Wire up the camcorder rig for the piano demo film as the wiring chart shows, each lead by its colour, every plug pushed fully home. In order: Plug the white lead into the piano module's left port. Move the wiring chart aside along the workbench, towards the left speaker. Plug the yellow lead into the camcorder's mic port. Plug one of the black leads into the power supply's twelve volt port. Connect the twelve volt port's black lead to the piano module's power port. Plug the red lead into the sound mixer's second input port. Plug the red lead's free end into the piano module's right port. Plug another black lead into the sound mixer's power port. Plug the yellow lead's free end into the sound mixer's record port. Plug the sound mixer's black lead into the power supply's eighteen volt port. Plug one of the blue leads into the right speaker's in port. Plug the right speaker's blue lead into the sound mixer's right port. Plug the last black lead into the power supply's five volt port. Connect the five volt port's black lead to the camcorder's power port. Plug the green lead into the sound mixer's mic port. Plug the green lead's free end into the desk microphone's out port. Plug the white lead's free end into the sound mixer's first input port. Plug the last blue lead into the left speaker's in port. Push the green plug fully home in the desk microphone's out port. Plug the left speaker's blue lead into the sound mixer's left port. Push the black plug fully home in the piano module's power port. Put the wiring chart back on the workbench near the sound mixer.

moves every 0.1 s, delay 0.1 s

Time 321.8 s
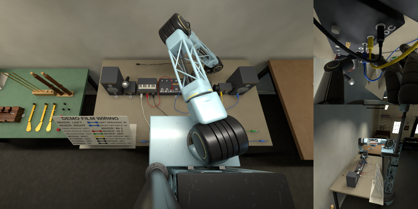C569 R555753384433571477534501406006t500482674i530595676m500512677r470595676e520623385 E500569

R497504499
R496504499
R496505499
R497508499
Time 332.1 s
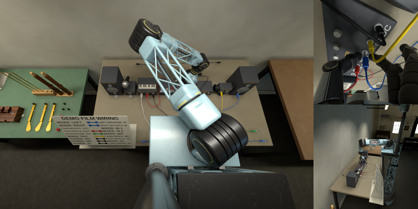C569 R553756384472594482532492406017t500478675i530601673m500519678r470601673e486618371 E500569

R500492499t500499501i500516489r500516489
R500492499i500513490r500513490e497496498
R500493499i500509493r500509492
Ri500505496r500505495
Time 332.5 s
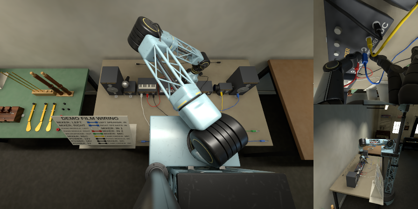C569 R553753384472594482532492406019t500478676i530620660m500520678r470620661e485616370 E500569

Ri500503498r500503497
Ri500501499r500502499
hold
R500499500i500501499
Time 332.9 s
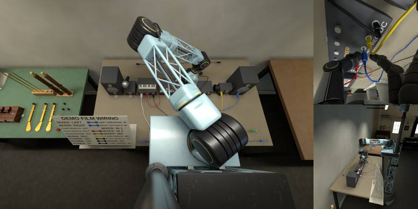C569 R553752383472594482532492406019t500478676i530623658m500520678r470625657e485616370 E500569

R498498501i500504497
R497497501t500501500i500503497m500499500
Rt500505500m500496500
hold
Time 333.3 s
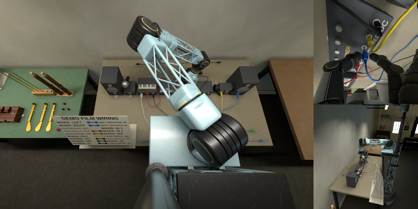C569 R552752384472594482532492406019t500478676i530624657m500520678r470624657e484615370 E500569

R500500500t500505500m500496500
Rt500504499i500499501m500494498
Rt500513494i500494505m500478490r500495504
Rt500522488i500493506m500465481r500493506
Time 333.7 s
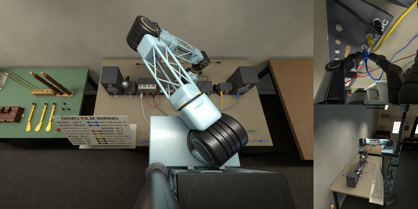C569 R552751384472594482532492406012t500482676i530625657m500517678r470624657e484615370 E500569

Rt500526487i500492506m500463479r500492506
Rt500524488i500492506m500466481r500492506
R500502500t500518492i500492506m500473487r500492506
R500504500t500512495i500492505m500481492r500492505
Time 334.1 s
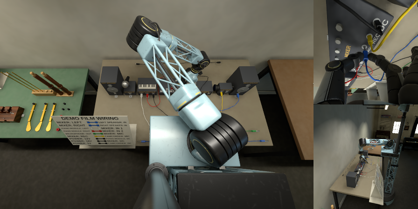C569 R552752384472594482532492406008t500484675i530614665m500515676r470614665e484615370 E500569

R500504500i500492505r500492505
R500505500t500514494i500492505m500479491r500492505
Rt500517493i500492505m500475489r500492505
Rt500520491i500492504m500471485r500492505
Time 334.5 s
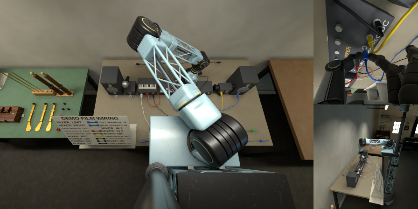C569 R552753384472594482532492406008t500483675i530604672m500515677r470605671e485616370 E500569

Rt500523489i500493503m500467482r500494503
Rt500525487i500495502m500463479
Rt500528486i500497502m500459476
R500505500i500498501r500498501
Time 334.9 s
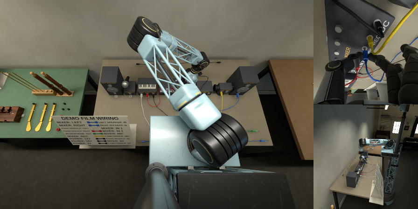C569 R552753384472594482532492406007t500484675i530596675m500514676r470597675e485616370 E500569

R500509500m500460476r500497501e502511501
R500512500
R500513499
R500510499
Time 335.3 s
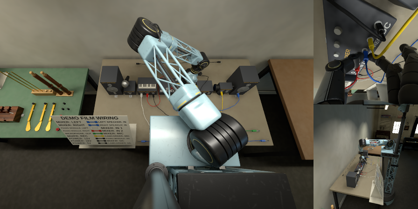C569 R552755384471594482532492406007t500484675i530595676m500514676r470594677e485617371 E500569

R500506499
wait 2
R500504499
R500505500
hold
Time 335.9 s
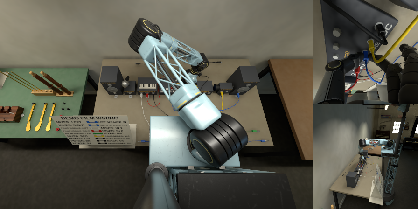C569 R552756384471594483532492406007t500484675i530595676m500514676r470594677e486618371 E500569

R500506500
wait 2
R500504500
R500502500t500521490m500468483
R500501500t500507497m500488496
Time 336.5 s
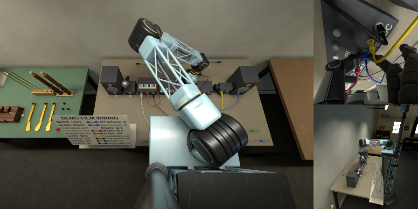C569 R552756384471594482532492406007t500484674i530595676m500515676r470594677e486618371 E500569

Rt500499500m500499500
Rm500501500
hold
Rt500499500
Rm500500499
R501497500
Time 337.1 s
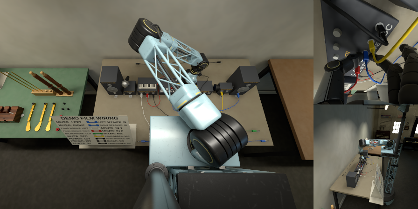C569 R552756384472594482532492406012t500482675i530595676m500517677r470594677e486618371 E500569

R502492501e498496499
R503485502t500500499e499493499
R502479503e498487498
R500475505t500499500i500504498r500504498e497481497
